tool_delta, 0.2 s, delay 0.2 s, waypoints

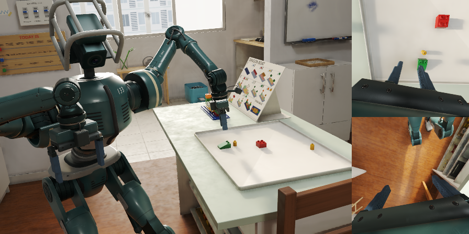R -275 376 776, 0 100 0, 72 0 70, 110. L 171 473 1310, 11 99 1, 4 0 -100, 40. Base. Camera 558, -2 31 95, 100 7 0

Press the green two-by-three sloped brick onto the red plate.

R500500500500500500500 L492546531502501480500 B500500500
